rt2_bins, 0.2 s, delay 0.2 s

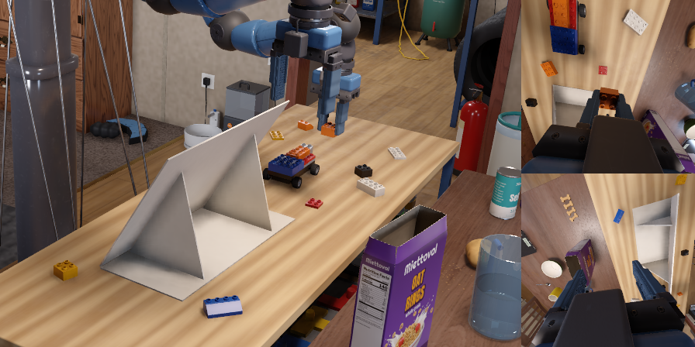R 724 -339 1255, 1 0 -100, -99 12 0, 86. L 608 90 1055, 0 0 -100, 100 -5 0, 31. Base. Camera 1262 -1551 1687, -41 82 -39, 88 47 7

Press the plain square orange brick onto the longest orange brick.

0 128 128 128 128 128 128 23 106 154 114 127 129 130 255 128 128 128
